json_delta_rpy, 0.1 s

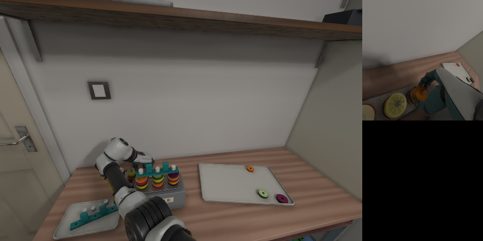R 660 -183 70, 1 0 -100, 20 -98 0, 32, tips 16 23 124, 24 70 125, 6 71 125, -10 43 56, -22 42 51. Base. Camera 110 -49 623, 76 -48 -44, -52 -86 4

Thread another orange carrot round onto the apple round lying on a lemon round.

{"arm": {"position": {"x": 0.3, "y": -0.1, "z": -3.1}, "grip": 0.18}}
